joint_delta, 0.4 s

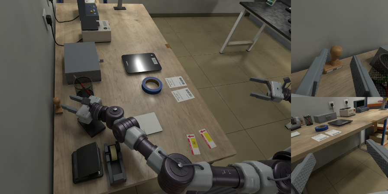R joints 49 57 -31 141 -38 -17 -91, 484 -67 90, 58 81 -10, 82 -57 10, 104. L joints 111 79 -119 59 -6 -29 -77, 568 870 82, 61 78 -11, 79 -62 0, 44. Torso joints 504. Camera 48 768 701, 59 -29 -76, -29 -95 13

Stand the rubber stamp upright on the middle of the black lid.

R500501500501500500501500 L485479490460516515517500
